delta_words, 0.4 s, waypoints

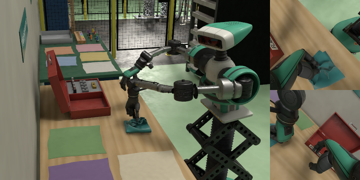R -20 804 1816, -9 100 -2, -90 -9 -42, 40, tips 15 19 124, 24 74 126, 6 74 125, -10 40 66, -22 39 59. L 32 915 1613, 13 78 -61, 14 -62 -77, 0, tips 14 -34 124, 24 -47 124, 6 -48 125, -10 -43 56, -22 -42 51. Base. Camera 951, 1 41 91, 100 -2 0

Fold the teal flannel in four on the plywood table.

R right 0 open 1t500500500i500500500m500500500r500500500l500500499 L right 0 tipnear 1t505463483i493516492m498516490r500500500l500500500 B500500500
